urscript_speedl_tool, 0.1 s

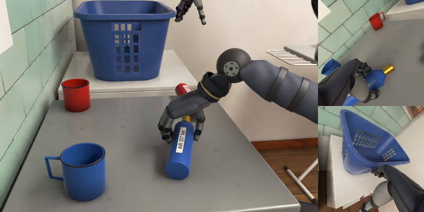R 123 172 1221, 0 100 0, -80 0 60, 96, tips 15 -12 123, 21 106 124, 4 106 125, -13 107 122, -28 104 102. L 63 374 676, 2 100 7, 98 0 -19, 45, tips 16 -15 125, 20 -75 125, 4 -75 125, -13 -75 121, -28 -74 109. Camera 413, 1 40 92, 100 -1 0

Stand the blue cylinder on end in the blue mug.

speedl(in_tool([0.000, 0.000, 0.000, 0.00, 0.00, 0.00]), a=5) # right
rq_move(0) # right
set_thumb([0.000, 0.000, 0.000]) # right
set_index([0.000, 0.000, 0.000]) # right
set_middle([0.000, 0.000, 0.000]) # right
set_ring([0.000, 0.000, 0.000]) # right
set_little([0.000, 0.000, 0.000]) # right
speedl(in_tool([-0.026, -0.032, -0.094, 0.08, 0.62, -0.26]), a=5) # left
rq_move(175) # left
set_thumb([0.000, 0.000, 0.000]) # left
set_index([0.000, 0.000, 0.000]) # left
set_middle([0.000, 0.000, 0.000]) # left
set_ring([0.000, 0.000, 0.000]) # left
set_little([0.000, 0.000, 0.000]) # left
